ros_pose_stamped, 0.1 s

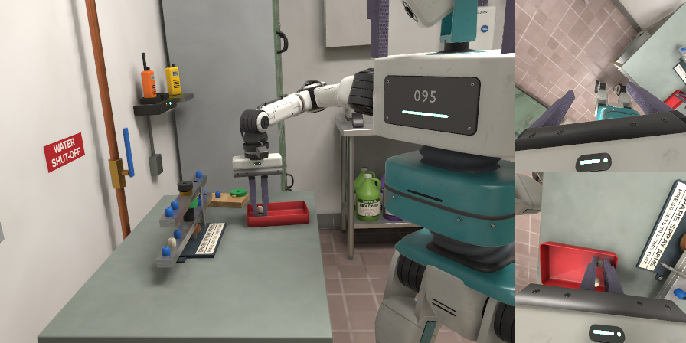R 266 -434 28, 0 0 -100, 89 -45 0, 16. L 381 206 455, 0 -1 -100, 29 -96 1, 128. Base. Camera 787 524 459, -46 -85 -27, -87 49 -6
right_pose: {position: {x: 0.2660, y: -0.4338, z: 0.0276}, orientation: {x: 0.852, y: 0.524, z: 0.001, w: 0.001}}
right_gripper: {position: 0.0159}
left_pose: {position: {x: 0.3813, y: 0.2058, z: 0.4554}, orientation: {x: 0.989, y: 0.148, z: -0.001, w: 0.003}}
left_gripper: {position: 0.1280}
base: {forward: 0.0000, left: 0.0000, turn_left: 0.000}

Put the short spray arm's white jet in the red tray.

right_pose: {position: {x: 0.2666, y: -0.4344, z: 0.0256}, orientation: {x: 0.851, y: 0.524, z: 0.001, w: 0.001}}
right_gripper: {position: 0.0259}
left_pose: {position: {x: 0.3814, y: 0.2056, z: 0.4555}, orientation: {x: 0.989, y: 0.148, z: -0.001, w: 0.003}}
